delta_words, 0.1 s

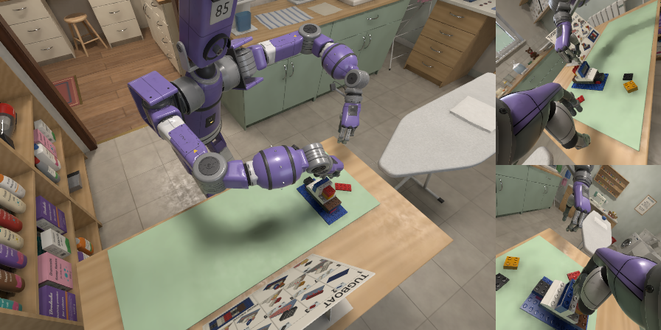R 251 725 507, 1 100 1, 84 -1 54, 0, tips 23 45 82, 17 50 125, 6 43 74, -10 40 66. L 364 728 720, 0 100 0, 15 0 99, 46, tips 16 -16 124, 24 -77 126, 6 -77 125, -10 -41 66. Base. Camera 1729, -3 79 62, 100 3 0

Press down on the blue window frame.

R right 1 down 2 near 1 tipaway 3 tipright 3t499500499i500498500m500500500r500501501 L right 0t500500500i500500500m500501500r500500500
